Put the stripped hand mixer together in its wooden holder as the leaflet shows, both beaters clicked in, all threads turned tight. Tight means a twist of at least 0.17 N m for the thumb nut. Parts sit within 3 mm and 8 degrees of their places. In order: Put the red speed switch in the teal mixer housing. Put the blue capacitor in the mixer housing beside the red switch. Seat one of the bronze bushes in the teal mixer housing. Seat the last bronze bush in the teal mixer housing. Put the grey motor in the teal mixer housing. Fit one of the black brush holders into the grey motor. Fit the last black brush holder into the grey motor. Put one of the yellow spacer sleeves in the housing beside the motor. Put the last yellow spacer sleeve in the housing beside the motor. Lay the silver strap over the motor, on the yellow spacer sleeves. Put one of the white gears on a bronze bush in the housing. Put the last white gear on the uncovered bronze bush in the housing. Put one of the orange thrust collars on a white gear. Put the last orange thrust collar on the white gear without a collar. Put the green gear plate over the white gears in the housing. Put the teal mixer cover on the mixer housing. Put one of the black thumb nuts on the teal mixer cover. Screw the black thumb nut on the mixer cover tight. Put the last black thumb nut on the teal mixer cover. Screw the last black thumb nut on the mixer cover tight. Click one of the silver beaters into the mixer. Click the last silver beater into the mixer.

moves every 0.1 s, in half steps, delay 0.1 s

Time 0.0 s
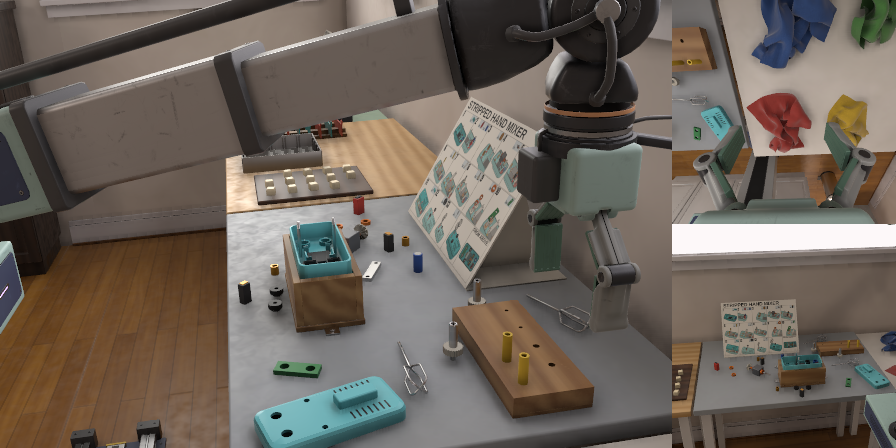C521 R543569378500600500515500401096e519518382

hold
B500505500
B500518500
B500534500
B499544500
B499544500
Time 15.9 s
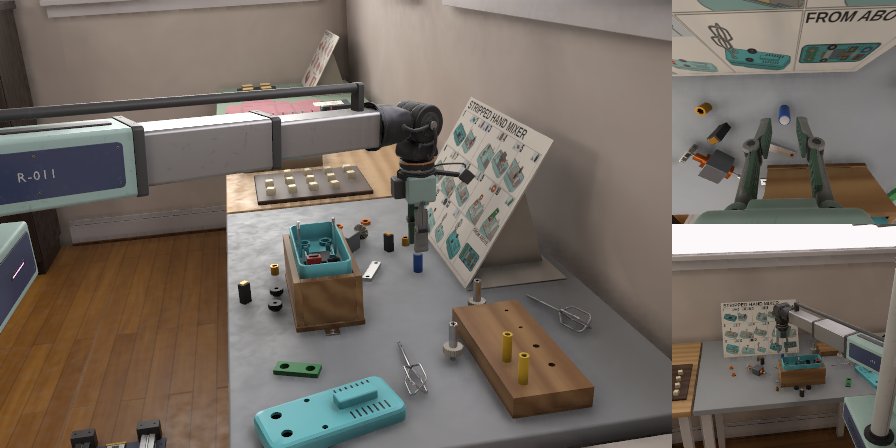C521 R528627549500600500517500401032e508568535

R500506500
R498512500
R498522498
R500526498
R500526498
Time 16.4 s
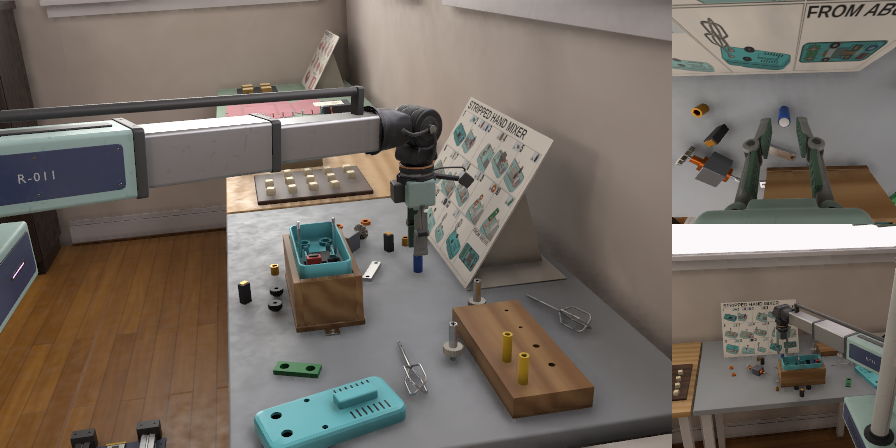C521 R528630549500600500517500401032e507571535

R500520500
hold
hold
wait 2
R500500500500500500478
hold
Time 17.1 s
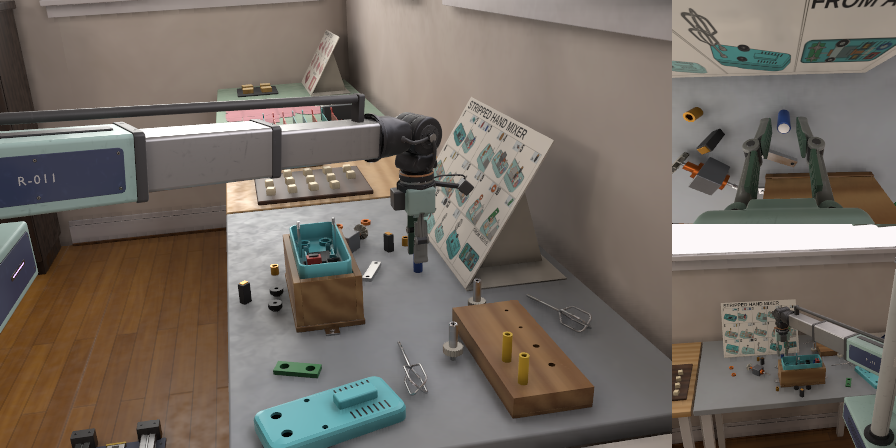C521 R528632549500600500517500401032e507573535

hold
hold
hold
hold
R500492500500500500493
R502476498
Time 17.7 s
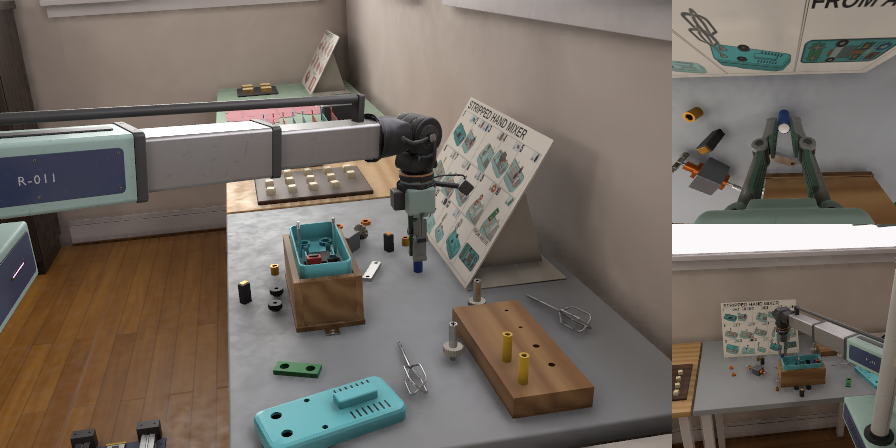C521 R528632549500600500517500401017e507573535

R496444492
R487404483
R470374467
R454362448
R435372429
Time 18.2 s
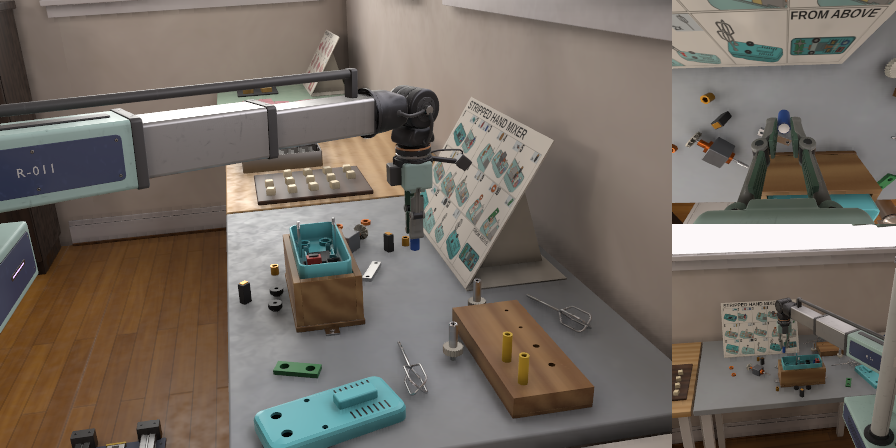C521 R526617546500600500517500401017e506562533

R418390412
R405412396
R397436387
R392462381
R392488381
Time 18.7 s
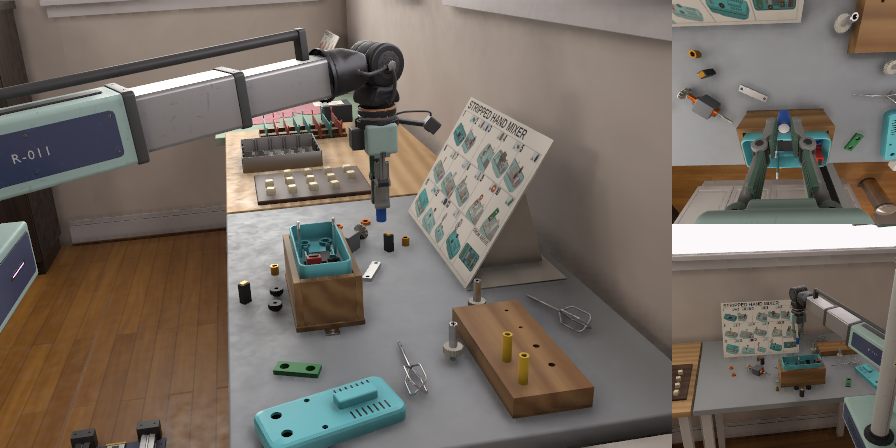C521 R508597527501600501517501401017e489543516

R401516392
R420546412498500502500
R445564438
R470566467
R487552487
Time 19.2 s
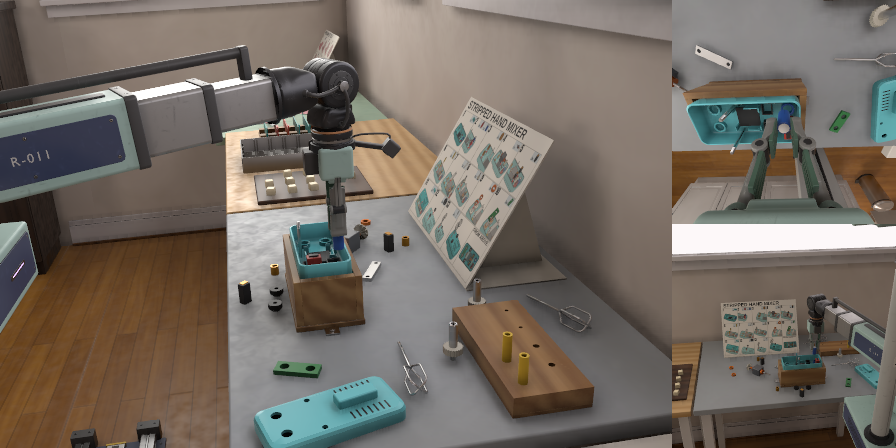C521 R491603508500600500517500401017e470546496

R496534496
hold
hold
R500502500
hold
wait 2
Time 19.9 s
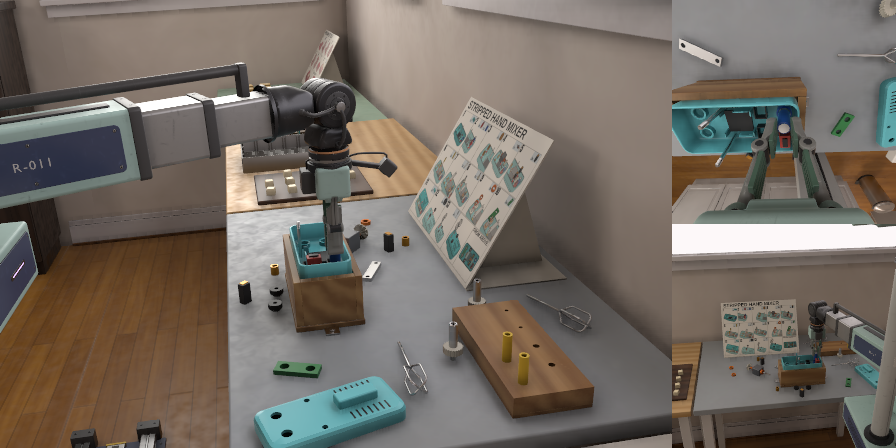C521 R490609507500600500517500401017e468552495

R498502500
R498506498
R498510498
R498512500
R500514500
R500514500
R500510500
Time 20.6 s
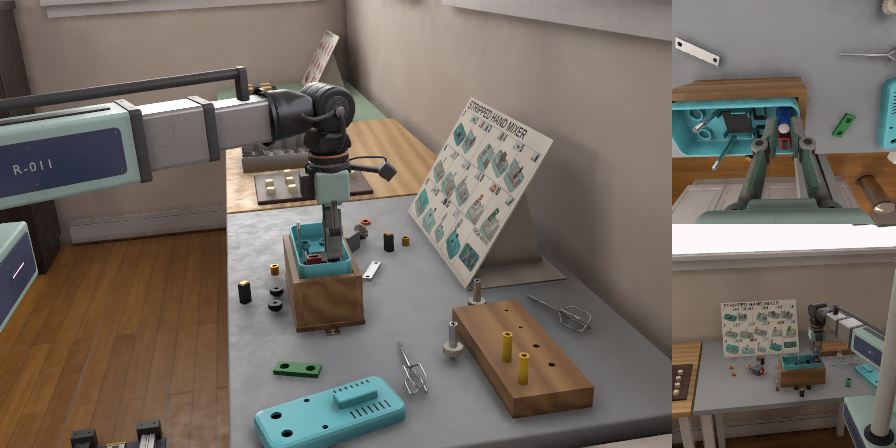C521 R490611507500600500517500401017e468554495

R500506500
hold
hold
R500500500500500500510
R500500500500500500505
hold
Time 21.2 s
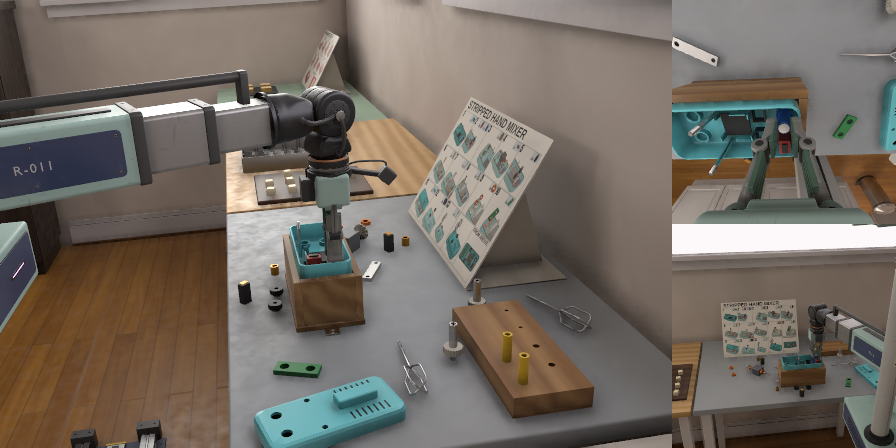C521 R490612507500600500517500401017e468555495

hold
R500498500
R502484502
R507468514500498500500
R522448549500490500500
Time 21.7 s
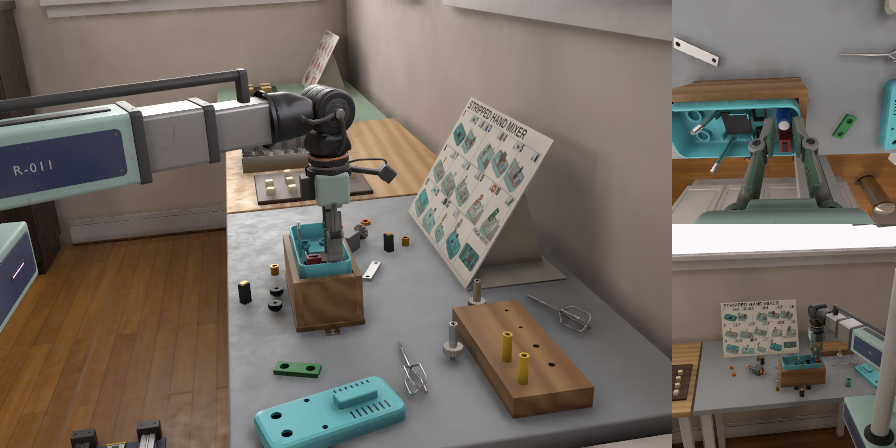C521 R490610507500600500517500401022e468553495

R540440590500484500500
R556448626500476500500
R567466645500472500508
R569486653500468500500
R571504657500466500500
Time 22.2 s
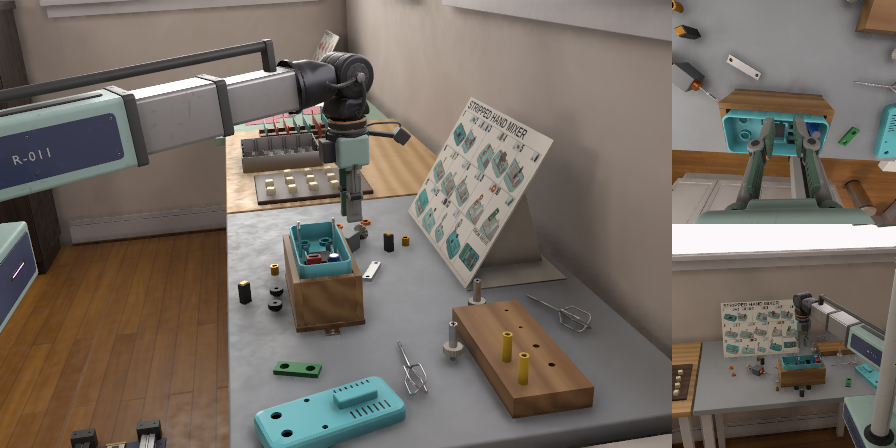C521 R501601530500600500532500405030e480545517

R571518657500464500500
R569532655502462500500
R569544651502462500500
R565558645502464500500
R560576633500466500500
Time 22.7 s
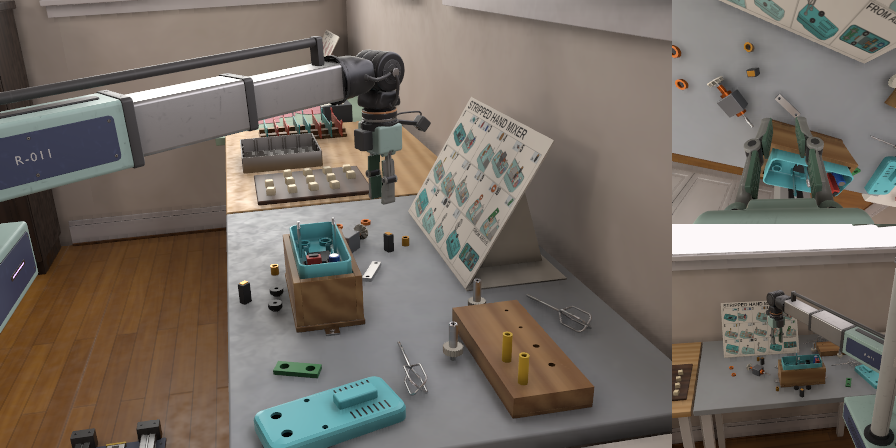C521 R514606558500600500553500415030e493549540

R553592620500470500500
R542602592500476498500
R531602567502480498500
R518588537
R509568518502492500500
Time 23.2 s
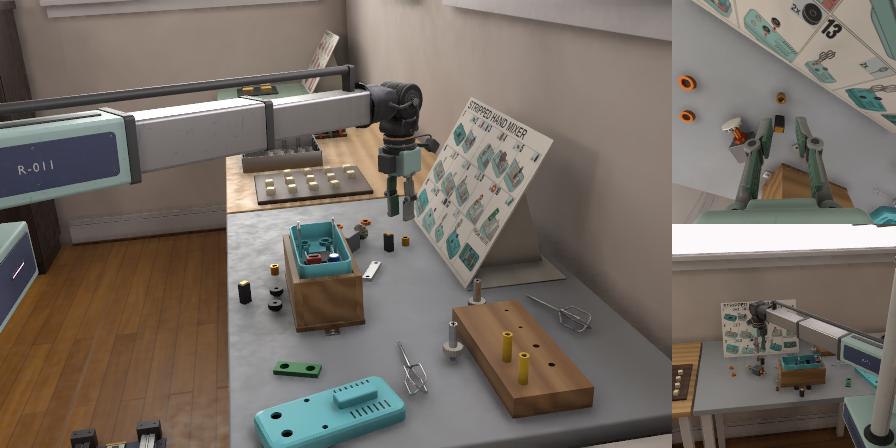C521 R523625579500600499568499427030e504565562

R502544506
R500524502
R500510500
hold
hold
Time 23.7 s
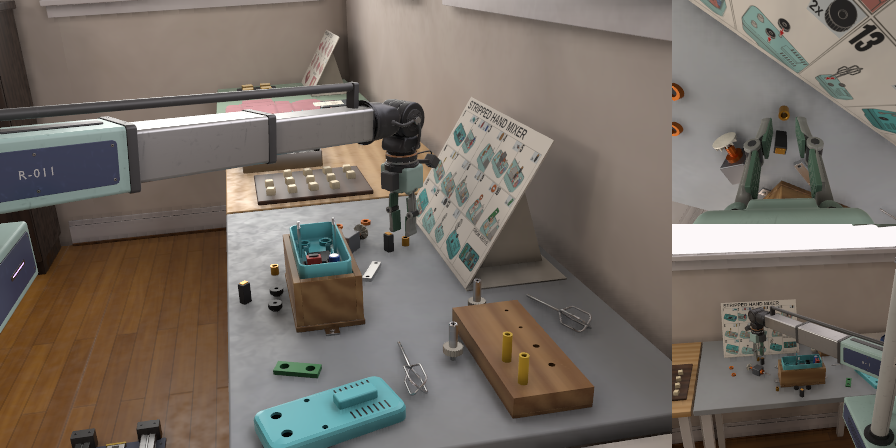C521 R524632580500600500570500428030e505573564

hold
R502506500
R502514500
R502524502
R502528502
R502526502
R500518500
